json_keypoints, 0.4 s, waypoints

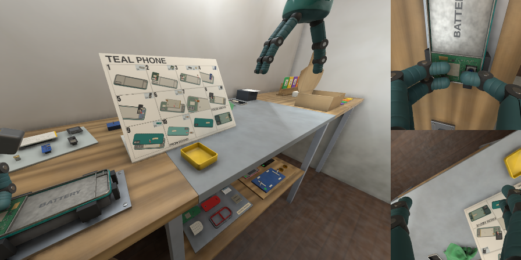R 509 -282 232, 0 0 -100, 0 100 0, 126, tips 0 -75 146, 12 74 147, -12 74 147. L 340 253 38, 18 8 -98, -88 -43 -19, 12, tips 0 14 127, 12 -15 130, -12 -15 130. Base. Camera 198 -12 228, 90 -12 -43, -13 -99 0
{"right": {"points": [508.7, -282.0, 351.7, 508.8, -355.1, 231.7, 508.9, -209.0, 231.7], "thumb": [0.0, -74.9, 145.6], "index": [11.5, 73.6, 146.7], "middle": [-11.5, 73.6, 146.7]}, "left": {"points": [319.1, 243.9, 155.9, 325.8, 246.4, 35.0, 354.5, 260.4, 41.3], "thumb": [0.0, 14.4, 126.9], "index": [11.5, -15.3, 130.2], "middle": [-11.5, -15.1, 130.1]}, "base": [0.0, 0.0, 0.000]}

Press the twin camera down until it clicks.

{"right": {"points": [509.5, -281.6, 351.7, 509.6, -354.7, 231.7, 509.6, -208.6, 231.7]}, "left": {"points": [320.5, 244.6, 160.6, 324.9, 246.3, 39.2, 358.0, 262.4, 46.5], "thumb": [0.0, 19.1, 131.1], "index": [11.5, -15.4, 130.1], "middle": [-11.5, -15.2, 130.1]}}
